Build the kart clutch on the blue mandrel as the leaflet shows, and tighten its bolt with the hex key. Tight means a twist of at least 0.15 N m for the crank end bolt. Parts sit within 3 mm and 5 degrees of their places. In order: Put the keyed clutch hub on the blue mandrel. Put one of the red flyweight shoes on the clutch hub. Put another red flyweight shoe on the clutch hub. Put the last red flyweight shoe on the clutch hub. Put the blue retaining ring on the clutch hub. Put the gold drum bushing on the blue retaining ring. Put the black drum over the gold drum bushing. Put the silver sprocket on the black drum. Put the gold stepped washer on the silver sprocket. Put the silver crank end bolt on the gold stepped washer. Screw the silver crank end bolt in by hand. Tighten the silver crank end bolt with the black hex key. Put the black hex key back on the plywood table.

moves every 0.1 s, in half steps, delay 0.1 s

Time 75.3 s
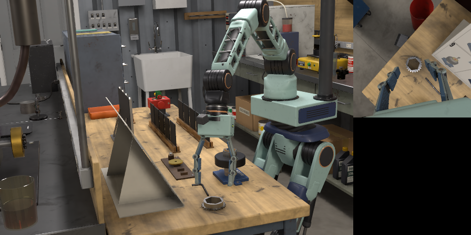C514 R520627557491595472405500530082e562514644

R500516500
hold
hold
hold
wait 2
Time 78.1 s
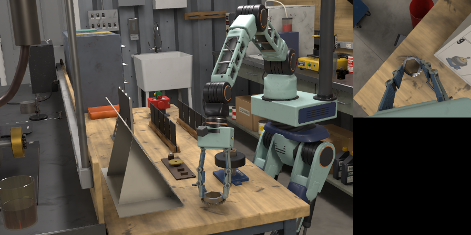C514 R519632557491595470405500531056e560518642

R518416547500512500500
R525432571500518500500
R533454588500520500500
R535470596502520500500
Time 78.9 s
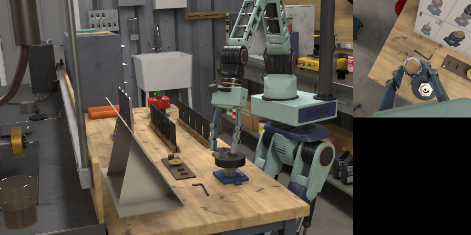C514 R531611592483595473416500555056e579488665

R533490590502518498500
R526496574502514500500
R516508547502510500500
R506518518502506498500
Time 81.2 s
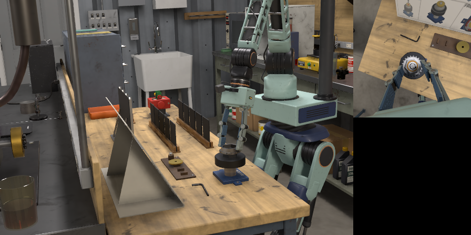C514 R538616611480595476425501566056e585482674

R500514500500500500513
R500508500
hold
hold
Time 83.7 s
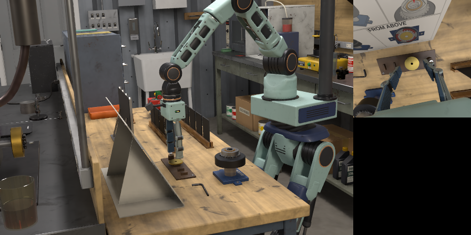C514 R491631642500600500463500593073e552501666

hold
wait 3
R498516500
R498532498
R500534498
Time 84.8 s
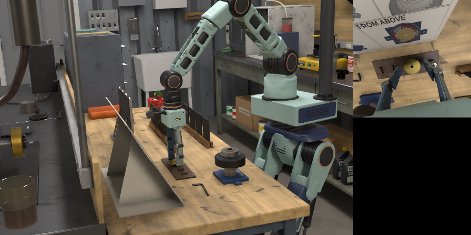C514 R491637642500600500463500593073e549505664

R500500498500500500469
hold
hold
hold
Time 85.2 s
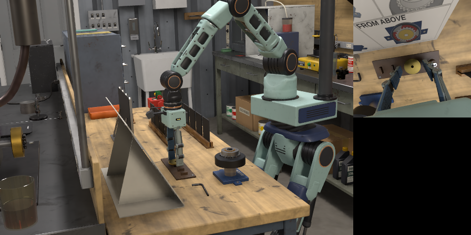C514 R491637642500600500463500593064e549505664

hold
hold
hold
hold
R500480500500498500500
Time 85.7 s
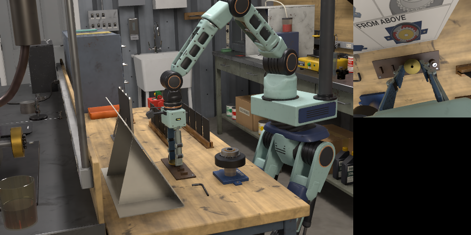C514 R491637642500600500463500593051e549505664

R502456500500496500500
R508432494500492500500
R519418482500486500500
R539424464502480500500
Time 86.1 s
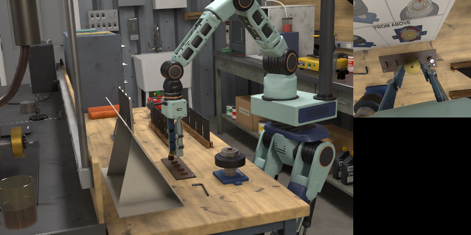C514 R492626641500600499459501591051e553500667

R559440448502474498500
R571460438502472498500
R575474433500470500500
R578480429498470500500
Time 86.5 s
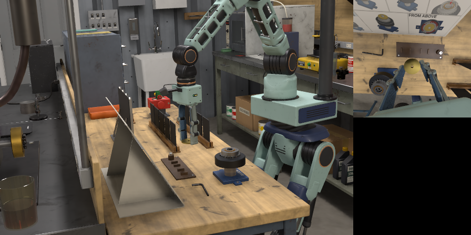C514 R506614629500600500442500581051e564492668

R577484431500470498500
R578486428500470498500
R575488431500470500500
R567492439500474500500
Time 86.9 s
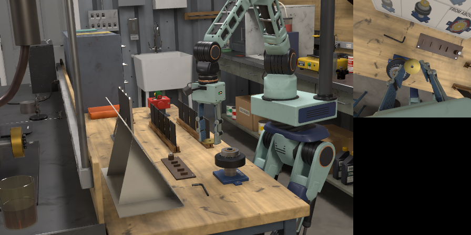C514 R523611614500600500424500565051e572490666

R557496449498478500500
R534508469498486498500
R513516489500492498500
R500514498
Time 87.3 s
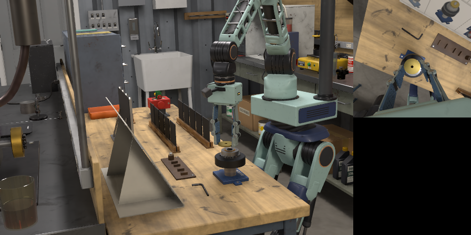C514 R534611605500600500416500554051e576490663

R498504502498500500500
hold
hold
hold
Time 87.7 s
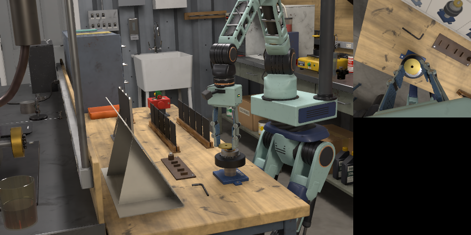C514 R533613605500600500415501553051e575491663

hold
R500500500
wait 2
R509504512
R517510524
R517510522
R513510515
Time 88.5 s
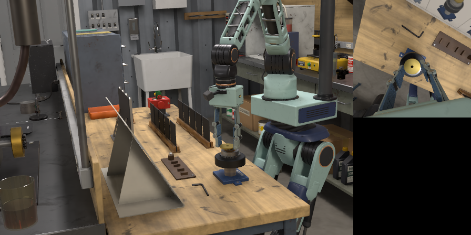C514 R535614608500600500415500553051e576490664

R506512508
R502512502
hold
hold
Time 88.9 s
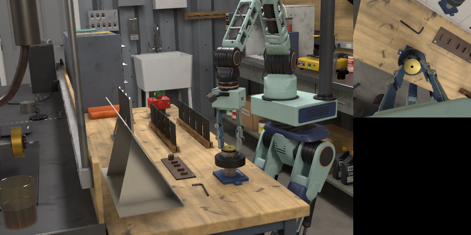C514 R537616610500600500415500553051e576489664

hold
R500500500500500500513
hold
hold
hold
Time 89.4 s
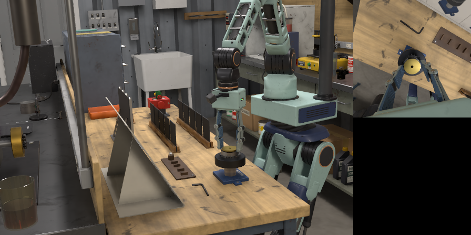C514 R537616610500600500415500553056e576490664

hold
hold
R498482502
R492466506500496502472
R471472530500484502500
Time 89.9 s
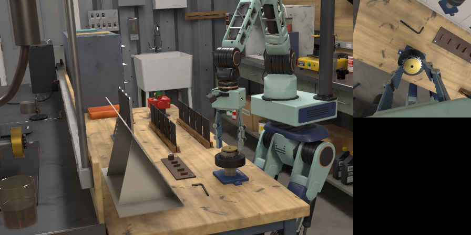C514 R537615610500600500415500553064e576489665

R447492554500474500500e483494523
R432506566500468498500
R429510570500464500500
R429510570500464500500
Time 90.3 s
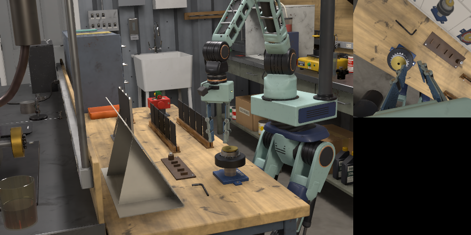C514 R529612618500600499409500541038e573487670

R429510570502464500500
R429514570502464500500
R429516570500464500500
R429518570500464500500
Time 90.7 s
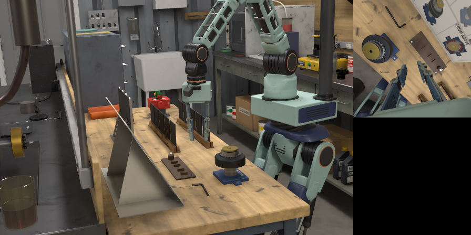C514 R513614633500600500401500514036e564488676

R429520570502464502500
R431520568502464502500
R434522565500466500500
R447530552500472500500
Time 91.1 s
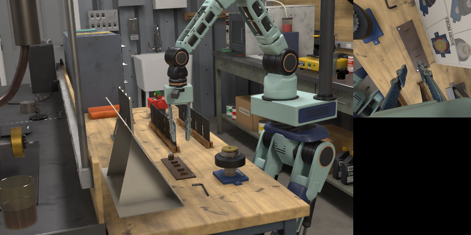C514 R497618648500600500401500487036e554492682

R465538535500478502500
R484534517500486502500
R495524503
R500514498
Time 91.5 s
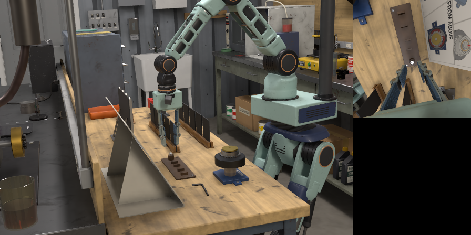C514 R487625658501600500405500468036e545496685

hold
hold
R500500500500498500500
hold
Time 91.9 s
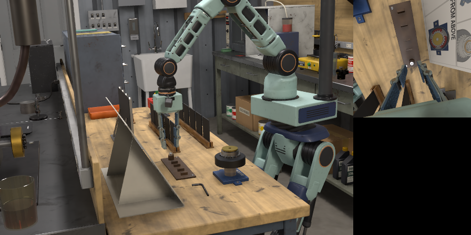C514 R487628658500600500406500467036e544497685

hold
hold
R502516500
R502532498
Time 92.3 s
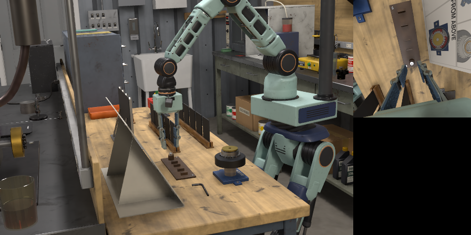C514 R487628658500600500406500466036e544497685

R500536498
R500526500
R500514500
R500504500
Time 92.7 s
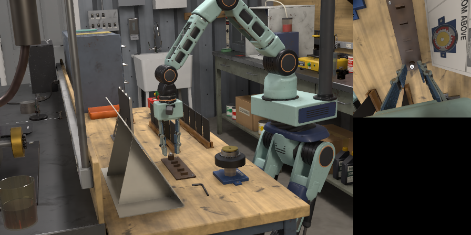C514 R487635658501600500406500466036e541500683

hold
R500498500500500500464
R500500500
R500500500
hold
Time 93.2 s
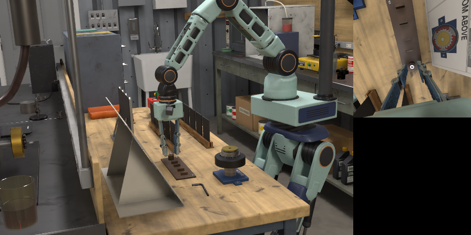C514 R487635658500600500406500466028e541501683

hold
hold
hold
hold
R500480500500498500500
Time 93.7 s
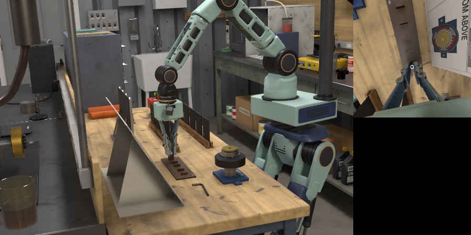C514 R487635658500600500406500466012e541501683

R502456498500494500500
R510432492500484500500
R521418480502474500500e548460507
R540426460502462500500e551462499
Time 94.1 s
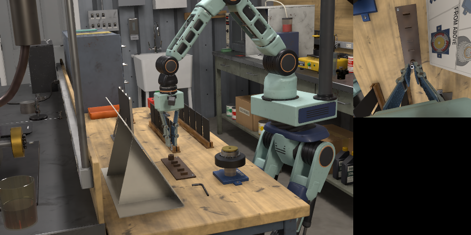C514 R488626657500600499408500460012e546496686

R558444442500450500500e548470499
R571464432500446498500
R574474429500446498500
R574480427500446498500
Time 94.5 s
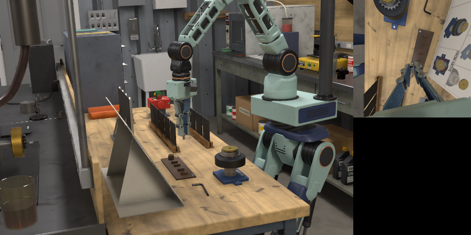C514 R502612644500600500431500427012e556489685

R574482427500446500500
R574484427500446500500
R577486425500444498500
R576488427500444498500
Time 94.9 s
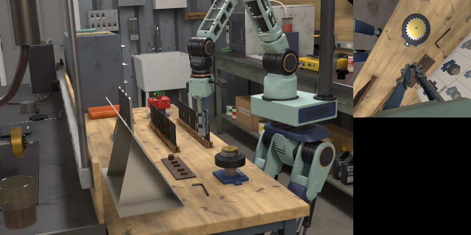C514 R516609629499600500462500407012e563486683

R574490427498446498500
R567492433498450500500
R556496445498460500500
R534508467500474500500
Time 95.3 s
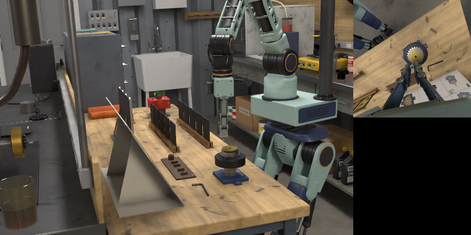C514 R534606613500600500506500400012e565487678

R513518489500486500500
R500514498498494498500
hold
hold
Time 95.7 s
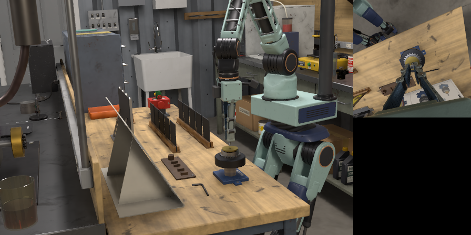C514 R537609610500600500516500401012e565488676

hold
R500500500
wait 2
R498504500
R498508500
R498510500
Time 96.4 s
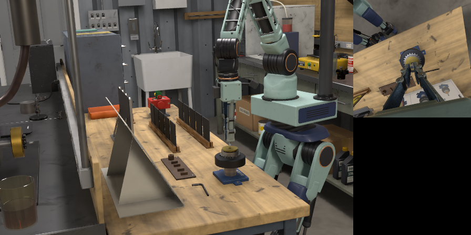C514 R537609610500600500516500401012e564488676

R500510500
R500510500
R500510500
hold
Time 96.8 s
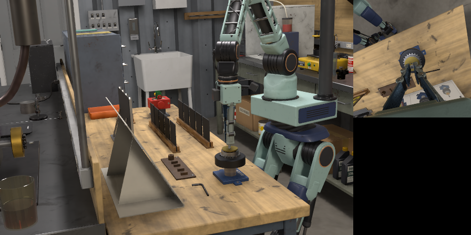C514 R537612610500600500516500401012e564489675

hold
hold
R502504500
R500508500
R500508500
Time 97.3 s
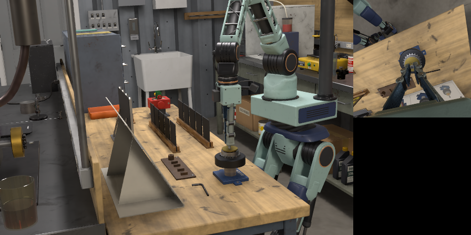C514 R537612610500600500516500401012e563489675

R500506500500504500500
R500504500500526500500
R500502500500552500500
R500502500500576500500
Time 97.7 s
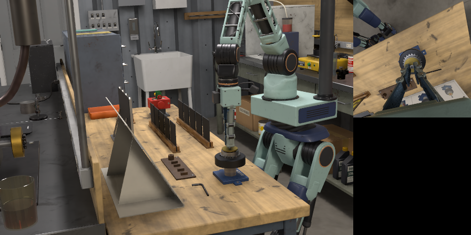C514 R537614610500600500512500401012e563490674

R500502500500594500500
R500502500500602502500
R500502500500602502500e529496482
R500502500500602500500
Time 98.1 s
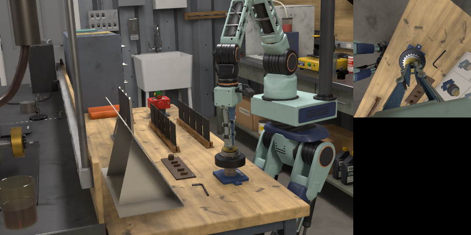C514 R537614610500600500445500417012e567489671

R500502500500602500500
R500502500500604500500
R500502500500604500500
R500502500500600500500
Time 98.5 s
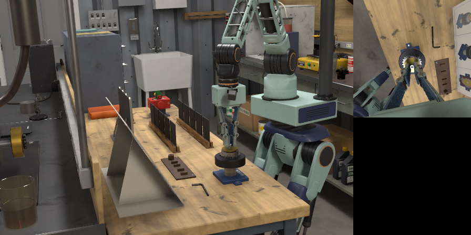C514 R537614610500600500404500471012e573488668

R500502500500602500500
R500502500500602500500
R500502500500602500500
R500502500500600500500
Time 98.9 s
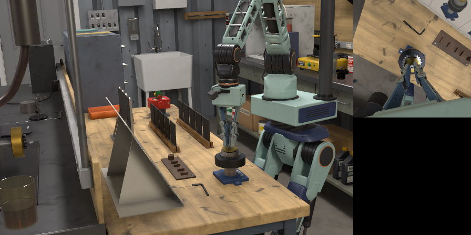C514 R537614610500600500417500555012e577488665

R500502500500602500500e527506481
R500502500500602500500
R500502500500602500500
R500504500500600500500
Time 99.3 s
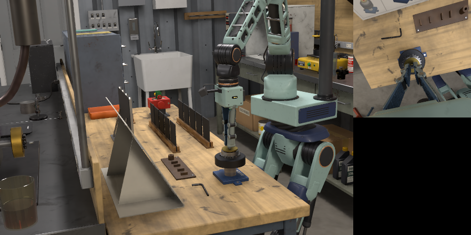C514 R537614610500600500480500598012e582489662

R502504500500602500500
R502504500500602500500
R502504500500602500500
R502504500502600500500
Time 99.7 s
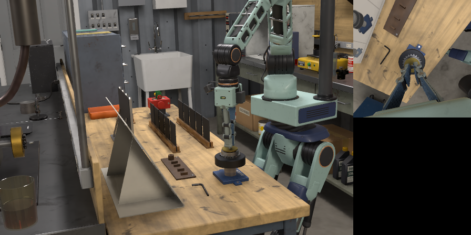C514 R537614610500600499554500584012e587491659

R502504500502602500500
R502504500500602500500e530514476
R502504500500602500500
R502504500502602500500
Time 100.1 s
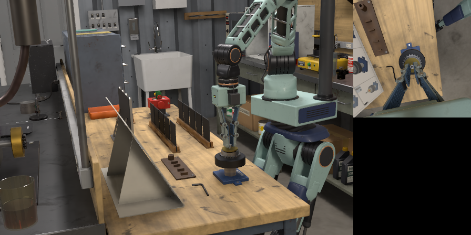C514 R537614610500600499598500522012e593493655

R502504500502596500500
R502504500500580500500
R502504500500558500514
R502504500502532498500
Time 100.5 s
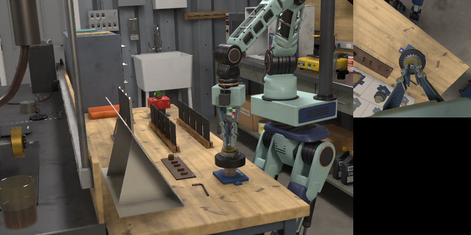C514 R537614610500600499588500453012e598496651

hold
R500500500500500500500
hold
hold
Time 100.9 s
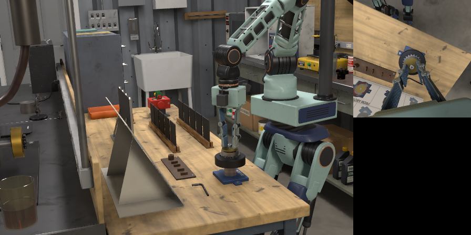C514 R537614610500600500581500441026e599497649

hold
hold
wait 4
R500500500500474500500
R500500500500442500500
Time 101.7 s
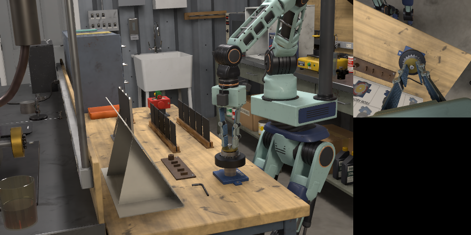C514 R537614610500600500583500444027e599497649

R498500502500418500500
R500500502500402500500
R500500500500394500500
R500500500500394500500
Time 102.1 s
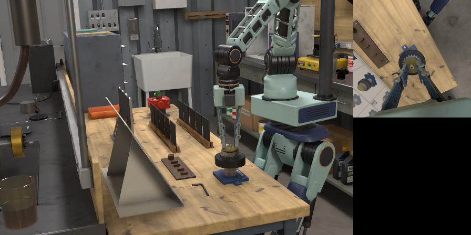C514 R537614610500600500600500507026e595494653

R500500500500394500500
R500498500498392498500
R500498500500394498500
R498500500500392500500e478494514
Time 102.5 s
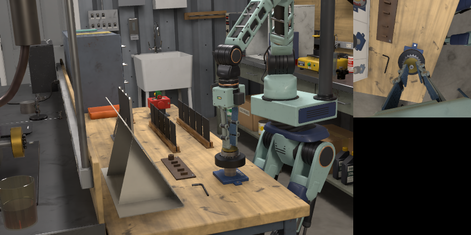C514 R537614610500600500564500577026e588491658

R500500498500392500500
R500500500500394500500
R498500500500394500500
R500500500500394498500
